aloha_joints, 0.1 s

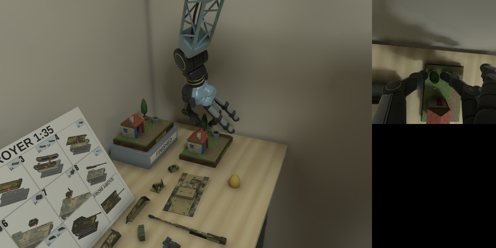R joints -59 84 -34 74 33 30 146, 711 417 75, 23 -21 -95, -52 -85 6, 28, tips 0 -26 175, 30 112 167, 0 25 178, -30 110 169. Torso joints 820. Camera -302 631 610, 88 -13 -47, -15 -99 -1
[-1.038, 1.469, -0.596, 1.284, 0.582, 0.531, 2.545, 0.18, 0.000, -0.026, 0.175, 0.030, 0.112, 0.167, 0.000, 0.025, 0.178, -0.030, 0.110, 0.169, 0.820]

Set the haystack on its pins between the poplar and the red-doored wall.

[-1.053, 1.417, -0.592, 1.348, 0.575, 0.515, 2.516, 0.25, 0.000, -0.032, 0.176, 0.030, 0.124, 0.158, 0.000, 0.031, 0.179, -0.030, 0.118, 0.163, 0.820]
